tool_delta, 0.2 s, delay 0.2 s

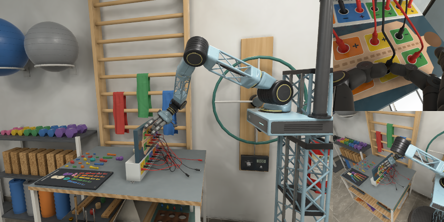R -111 340 1361, -70 66 -27, -4 -42 -91, 4, tips 0 -15 156, 30 94 176, 0 12 162, -30 94 176. Camera 1394, -1 15 99, 100 4 0

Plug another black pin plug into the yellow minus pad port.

R499501503500500500506t500495500i500501499m500505500r500501499
